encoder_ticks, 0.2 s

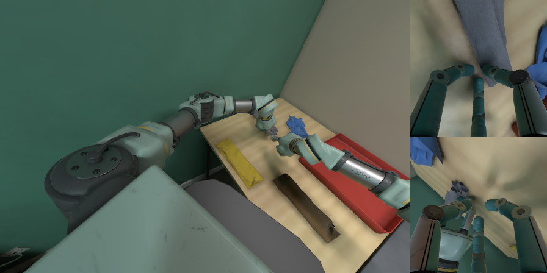R joints 76 20 -95 96 -158 64 99, 611 31 69, 57 36 -74, -79 49 -37, 25, tips 0 -21 147, 18 10 147, -17 10 147. L joints 70 20 -80 63 -138 71 7, 701 117 19, 41 -15 -90, 86 -28 44, 15, tips 0 16 147, 14 -8 147, -13 -7 147. Torso joints 361. Base. Camera 86 49 590, 49 41 -77, 64 -77 0
2912,2277,962,3136,252,2774,3173,25,0,-21,147,18,10,147,-17,10,147,2849,2277,1140,2760,477,2854,2131,15,0,16,147,14,-8,147,-13,-7,147,361,0,0,2048

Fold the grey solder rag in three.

2912,2277,962,3136,252,2774,3173,26,0,-21,147,18,11,147,-17,10,147,2848,2280,1140,2765,475,2854,2134,5,0,11,147,9,-5,147,-8,-4,147,361,0,0,2048
